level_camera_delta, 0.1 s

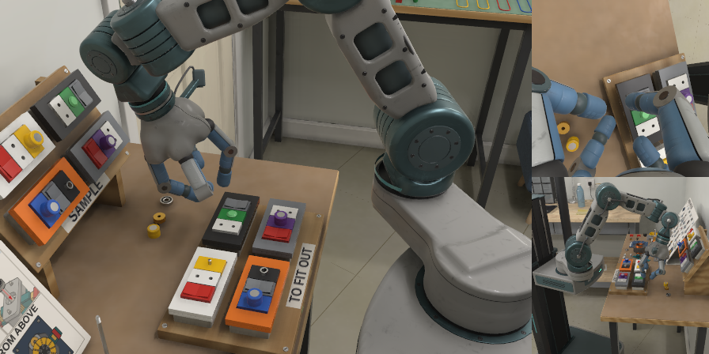R -88 522 709, 38 92 12, 29 0 -96, 48, tips 0 -33 129, 22 0 157, 0 34 127, -22 0 158. Base. Camera 1453, 0 58 81, 100 0 0

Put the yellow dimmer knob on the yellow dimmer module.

R471512491495500515501t500500500i500500500m500499500r500500500 B500500500
